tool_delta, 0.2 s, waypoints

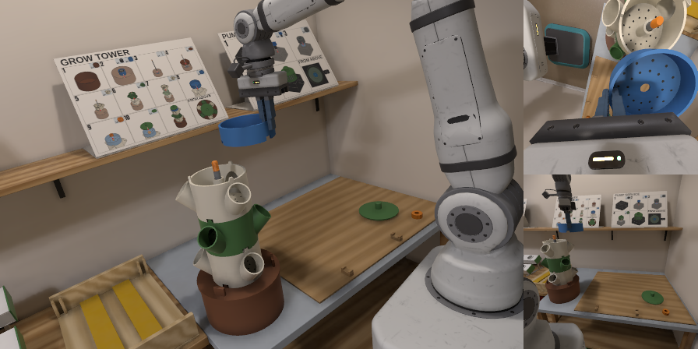R -15 205 861, 0 100 1, -85 0 52, 5. Camera 698, -6 36 93, 99 16 0

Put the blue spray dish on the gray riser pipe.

R552520489500501480495
